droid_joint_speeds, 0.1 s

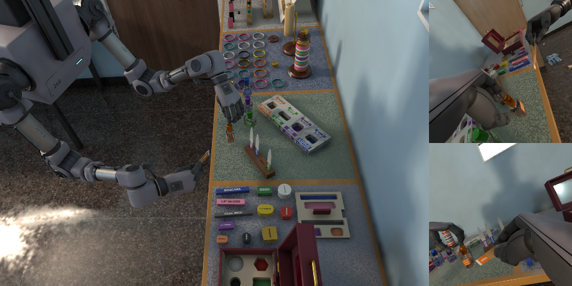R joints 7 -1 100 64 -55 0, 548 -55 118, 10 91 -41, 96 3 29, 0, tips 15 40 123, 21 52 125, 5 50 125, -12 43 56, -28 40 51. L joints 22 2 102 30 -88 -34, 571 189 120, 10 -9 -99, -73 67 -13, 32, tips 15 -23 124, 23 -71 126, 5 -71 125, -13 -71 122, -33 -72 110. Torso joints 461. Base. Camera 971 -648 1083, -32 56 -77, 92 38 -11

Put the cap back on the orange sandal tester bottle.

[-0.02, -0.01, 0.01, -0.01, 0.00, 0.00, 1.00, 0.000, 0.000, 0.000, 0.000, 0.000, 0.000, 0.000, 0.000, 0.000, 0.000, 0.000, 0.000, 0.000, 0.000, 0.000, -0.09, 0.02, -0.02, 0.04, 0.04, 0.00, 0.66, 0.000, 0.000, 0.000, 0.000, 0.000, 0.000, 0.000, 0.000, 0.000, 0.000, 0.000, 0.000, 0.000, 0.000, 0.000, 0.000, 0.000, 0.000, 0.00]
